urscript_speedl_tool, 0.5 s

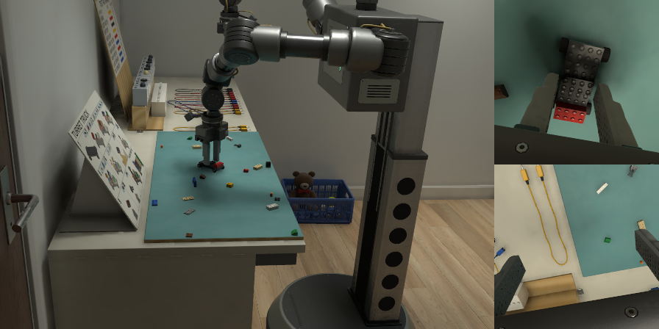R -54 344 1995, 0 100 0, 12 0 -99, 110. L -89 624 1631, 0 100 0, 61 0 79, 36. Base. Camera 668, 2 36 93, 100 -4 0

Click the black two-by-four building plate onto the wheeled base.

speedl(in_tool([0.000, 0.000, 0.000, 0.00, 0.00, 0.00]), a=5) # right
rq_move(0) # right
speedl(in_tool([0.002, 0.000, -0.008, 0.00, 0.00, 0.00]), a=5) # left
rq_move(217) # left
set_base([0.000, 0.000, 0.000])
